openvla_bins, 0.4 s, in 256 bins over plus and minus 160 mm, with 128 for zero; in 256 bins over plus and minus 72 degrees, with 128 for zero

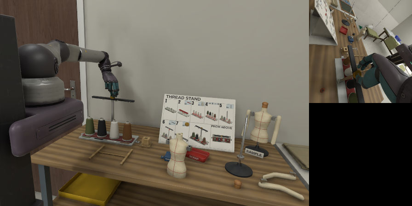R -246 -52 1176, -4 97 25, 58 22 -78, 23, tips 14 32 123, 24 69 125, 6 71 125, -10 42 60, -21 40 55. Base. Camera 507, 5 -97 -24

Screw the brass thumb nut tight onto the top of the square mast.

129 115 125 128 127 128 168 128 124 127 128 131 128 128 131 128 128 128 130 128 128 129 128 128 128
